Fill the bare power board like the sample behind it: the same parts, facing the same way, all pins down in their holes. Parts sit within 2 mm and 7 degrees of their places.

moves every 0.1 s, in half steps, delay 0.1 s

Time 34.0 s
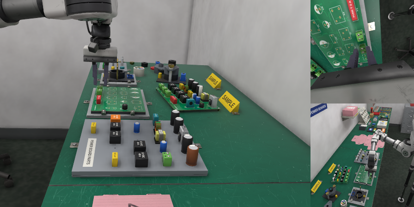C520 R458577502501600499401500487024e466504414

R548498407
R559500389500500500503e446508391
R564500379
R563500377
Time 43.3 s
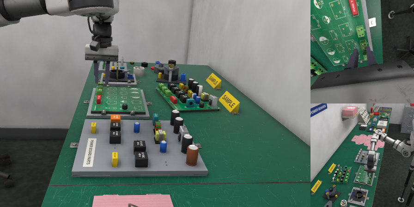C520 R459576503501600499401501487024e467501417

R535500381
R535500380
R535500380
R535500380
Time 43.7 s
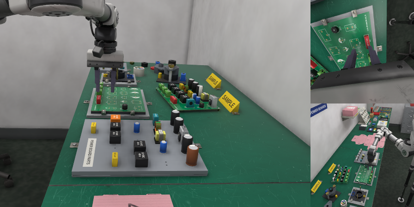C520 R466576479500600499401500487036e456501394

R537500379
R537500379
R537502379
R535502381
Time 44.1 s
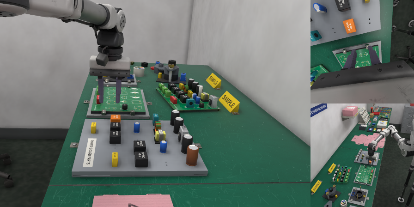C520 R473576454500600499401500487036e439501375

R533506387
R528512398
R522518424
R514518451
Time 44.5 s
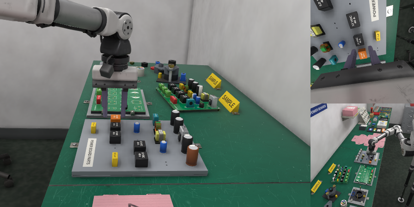C520 R480578432500600499401500487036e424502364

R508512479
hold
R500500500
hold
R500502500
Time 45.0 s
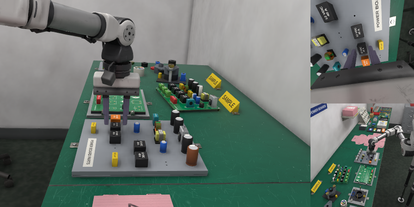C520 R481580428500600499401500487036e421503362

R500512500
R500520500
R500522500
R501516502
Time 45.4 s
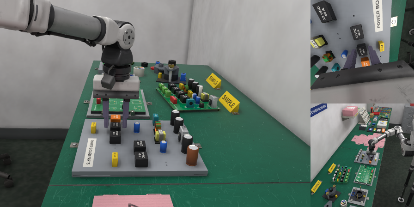C520 R481582428500600499401500487036e422504362

hold
hold
hold
R499500498500502500464
hold
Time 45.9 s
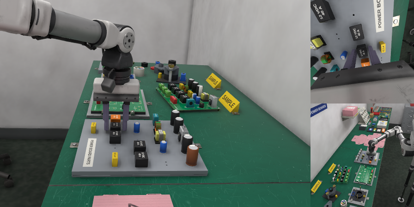C520 R481584428500600499401500487036e422505362

R500500500500500500500
hold
hold
hold
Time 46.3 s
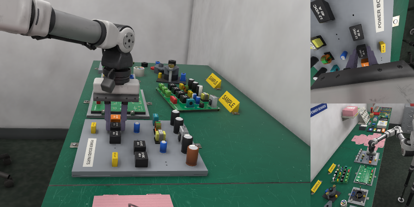C520 R481584428500600499401500488026e422505362

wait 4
R500484500e497500499
R499468503
R498452513
R495448529
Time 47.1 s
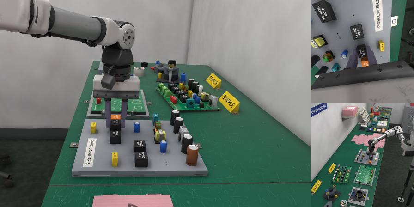C520 R481581428500600499401500488026e422505362

R490462560
R486484586
R484498606
R482500615
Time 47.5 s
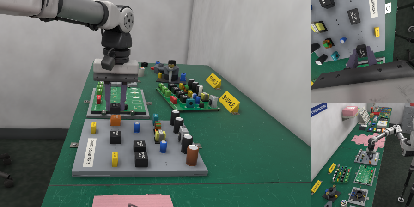C520 R479574439500600499401500488026e428500366

R479498618
R480500620
R482500619
R481500617
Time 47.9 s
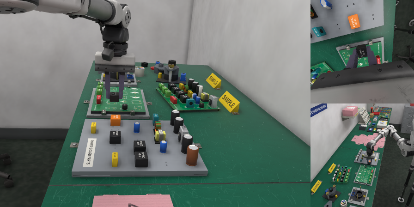C520 R475573463500600499401500487026e444499380

R481500617
R479500618
R480500620
R481502617
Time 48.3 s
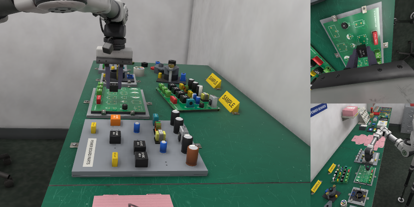C520 R471573487500600499401500488026e459499399

R483510610
R484520600
R488524575
R492524547
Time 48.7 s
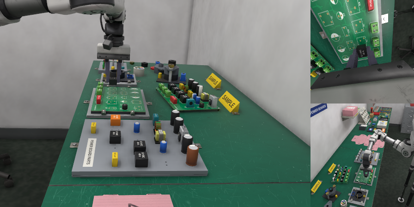C520 R468575510500600499401500488026e468501421

R496514520
R498506507
hold
hold
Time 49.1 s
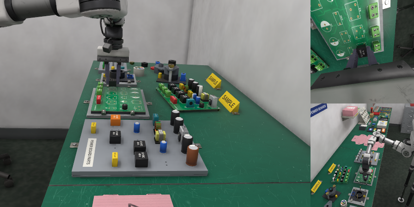C520 R467579516501600499401500488026e469503427

R500504500
R502510499
R500514500
R500512500
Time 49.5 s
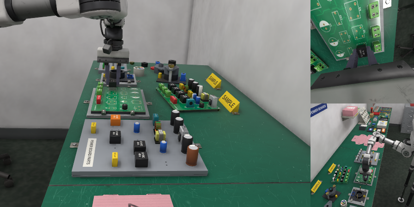C520 R467580516501600499401500488026e469503427

R500512500
R500512500
hold
hold
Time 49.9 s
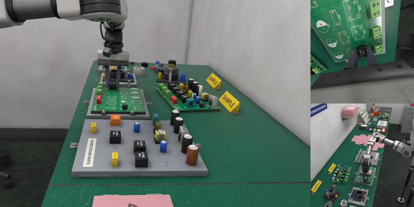C520 R467582516501600499401500488026e470505428

hold
R500502500500500500510
R500502500500500500507
hold
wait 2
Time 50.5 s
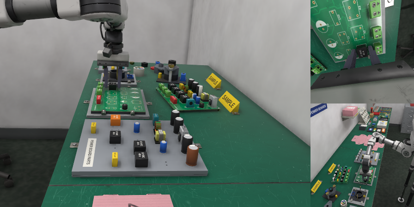C520 R467583516501600499401500488034e470505428

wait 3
R500484500
R501470497
R503466491
R503474478
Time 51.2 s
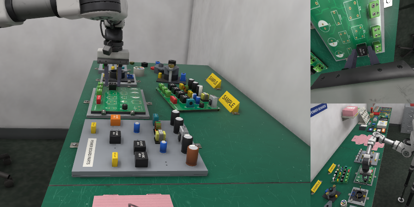C520 R467580516501600499401501488033e469503427

R508484451
R513494422
R516498398
R518500385500500500503
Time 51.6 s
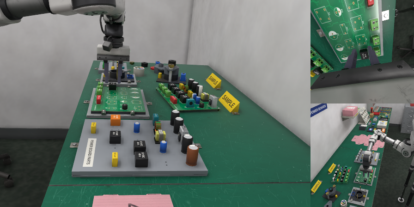C520 R468576507501600499401501488033e467501418

R520500378
R521500376
R519500376e432502392
R519500376e425504398
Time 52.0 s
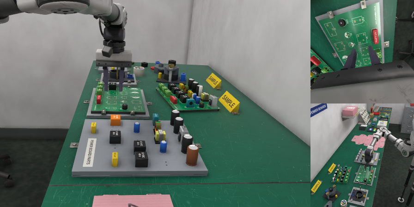C520 R472576483501600500401501488036e456499395

R519500376e422506407
R522500378e419502417
R520500378
R520502378
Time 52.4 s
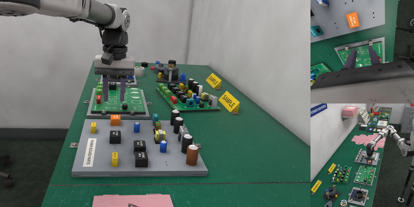C520 R476576457500600499401500487036e440500376

R519500376
R520502378
R520506384
R517512396
